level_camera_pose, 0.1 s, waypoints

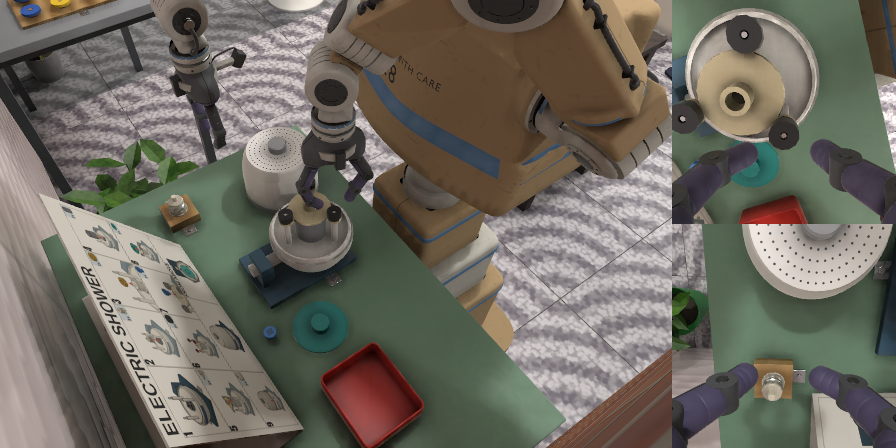R -220 645 678, 0 100 0, 55 0 -83, 33, tips 0 -25 146, 0 24 147. L -4 643 529, 0 100 0, 96 0 29, 34, tips 0 25 146, 0 -25 147. Base. Camera 831, 0 80 60, 100 0 0
R445661419500600500555500417033t500500500i500500500 L499661382500600500596500529034t500500500i500500500 B500500500

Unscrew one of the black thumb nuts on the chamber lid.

R445661419500600500556500417032 L499666382500600500596500529034t500501500
